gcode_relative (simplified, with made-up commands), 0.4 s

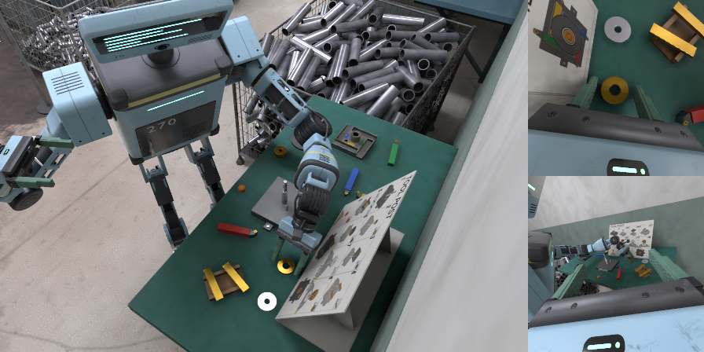R 290 -331 354, 52 85 -7, 85 -53 1, 110. L 627 88 22, 24 -53 -81, -91 -41 0, 63. Base. Camera 1042 -206 1003, -56 31 -76, 49 87 -1

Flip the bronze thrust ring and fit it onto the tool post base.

T2 G91 G1 X-0.1 Y-0.1 Z-2.7 A0.0 B0.0 C0.0 S23.5
